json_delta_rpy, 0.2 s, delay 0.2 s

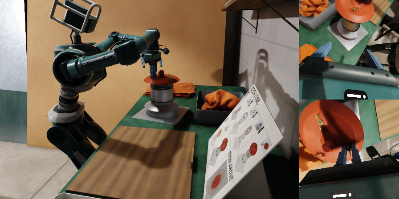R 430 -97 1048, 1 0 -100, -47 -88 0, 17. L 441 173 1056, 11 -71 -69, -99 -15 1, 104. Base. Camera 362 -1237 1311, 4 94 -33, 100 -5 -3

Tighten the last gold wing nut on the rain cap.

{"right": {"position": {"x": -0.8, "y": -0.4, "z": 2.1}, "rotation": {"roll": 0.0, "pitch": 0.3, "yaw": -0.2}, "grip": 0.39}}
